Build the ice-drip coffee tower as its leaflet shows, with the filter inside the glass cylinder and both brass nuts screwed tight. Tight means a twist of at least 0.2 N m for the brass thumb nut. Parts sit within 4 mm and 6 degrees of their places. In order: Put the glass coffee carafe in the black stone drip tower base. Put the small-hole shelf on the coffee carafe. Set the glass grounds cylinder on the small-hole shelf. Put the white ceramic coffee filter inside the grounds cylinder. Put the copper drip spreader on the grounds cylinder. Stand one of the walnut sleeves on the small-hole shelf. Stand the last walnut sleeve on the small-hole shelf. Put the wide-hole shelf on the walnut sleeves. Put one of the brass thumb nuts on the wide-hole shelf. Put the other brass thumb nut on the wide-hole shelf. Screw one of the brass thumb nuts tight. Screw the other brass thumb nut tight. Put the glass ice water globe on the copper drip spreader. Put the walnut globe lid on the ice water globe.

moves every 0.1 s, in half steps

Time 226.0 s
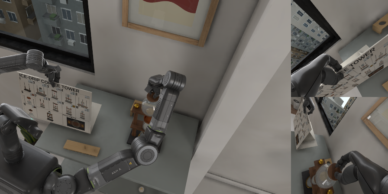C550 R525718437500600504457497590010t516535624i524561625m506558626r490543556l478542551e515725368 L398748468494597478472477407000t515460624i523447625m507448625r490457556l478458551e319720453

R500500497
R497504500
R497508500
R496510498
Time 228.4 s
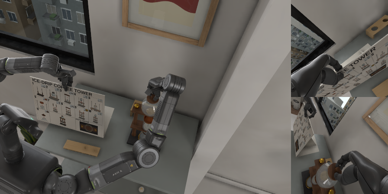C550 R525721437500600504457496590015t515532625i524563626m506561626r490543556l478542551e517729366 L417747462493597478472477407000t515460624i523447625m509448625r490457556l478458551e335717455

R497494497t500495500i500505500m500507500r500498504l500498504 L572496474
R496476498l500499503 L569496474
R495460497t500497500i500502500r500499507l501498505 L561496476
R490446488r500499505l501500503 L552496481t504472487i497511495m496514492
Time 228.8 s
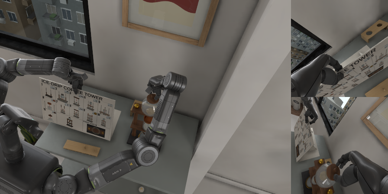C550 R525717437500600504457496590026t515527625i524568625m506568626r490541562l478540555e516726367 L430747458493597478472477407000t515460624i523447625m509448625r490457556l478458551e348714454

R486446473t500498500i500501500m500501500r500499504l500500503e491464492 L543498483
R479460442t500493500i500507500m500507500r500500502l500500502e513480453 L539500484
R471478415t500493500r500500502e531502418 L537506485
R465494394r500500502e537516394 L527516488
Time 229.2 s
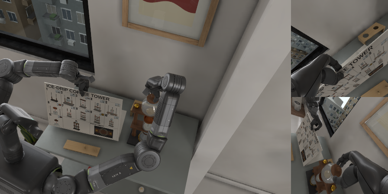C550 R522711426501600504457496590038t515521625i524574626m506574626r490540565l478540558e518722360 L438748456494597478472478407000t515459624i522446625m508448625r490457556l478458551e356714452

R461500387l501500501e533520398 L513528494
R461500392e523518401 L501534504
R463496404e514514416 L500530513497500500500
R469498424l500499501e508510434 L502522524491500502500
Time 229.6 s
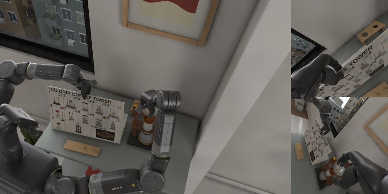C550 R516711407501600505457496590040t515519625i524575626m506575626r490540566l479540559e523725342 L439755457493597478472477407000t515459624i522446625m508448625r490457556l478458551e358717453

R478498445 L508514532490500503500
R489498470 L510510538488500505500
L510512538490500503500
L510512538490500503500
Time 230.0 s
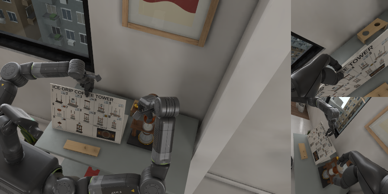C550 R515711401500600504457496590040t515519625i524575626m506575626r490540566l478539559e524727336 L441757463491595470473469409000t515459624i522446625m508448625r490457556l478458551e360720454

L509514536490500503500
L511514535488500505500
L509516534490500503500
L508514532490500503500t503473487i499511495m497515491
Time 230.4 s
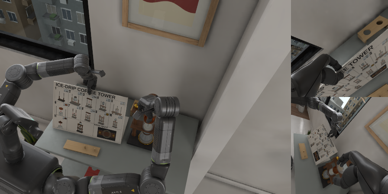C550 R515711401500600504457496590040t515519625i524575626m506575626r490540566l478539559e524727336 L444760470489592463474461412000t515459624i522446625m508448625r490457556l478458551e365723454

L506514529491500502500t502479491i499509497m498511494
L502508519t501493498i500503499m499504498
Lt500501500i499500500m500499500
L499498498500500500500t500501500i499499500
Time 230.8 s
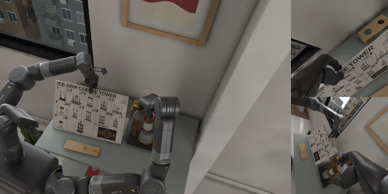C550 R515711401500600504457496590040t515519625i524575626m506575626r490540566l478539559e524727336 L444762473488591460474458413000t515461625i523445626m508447625r490457556l478458551e368725454

Lt500501500i499498500m500498500e502492496
R496498498 Lt500501500i499497500m500498500
Lt500505500i500494500m500493500r500501501l500501501
Lt500512499i501489500m500488500r500501502
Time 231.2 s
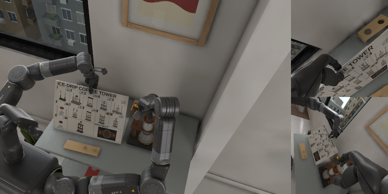C550 R515711401500600504457496590040t515519625i524575626m506575626r490540566l478539559e524726336 L444762473488591460474458413008t515464625i522441625m508442625r490457556l478459551e368724453

Lm499489500r500502506l501502505
Lt500507500i501494500r500501504l501501504
Lr500503504l501502504
Li501499500r500501505l500501505
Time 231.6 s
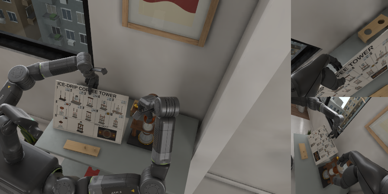C550 R515711401500600504457496590040t515519625i524575626m506575626r490540566l478539559e524726336 L444762473488591460474458413025t515474624i523433625m507433625r490460562l479461556e368724453

hold
hold
L497494500
L499478508r500500501
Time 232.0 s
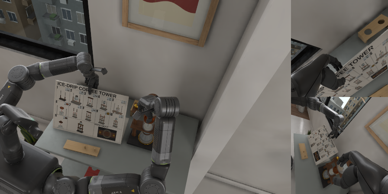C550 R515711401500600504457496590040t515519625i524575626m506575626r490540566l478539559e524726336 L444762473488591460474458413025t515473624i524433625m507433625r490460565l478461559e368723453

L503458516
L505440522
L505434519502500499500
L493432498509500498500
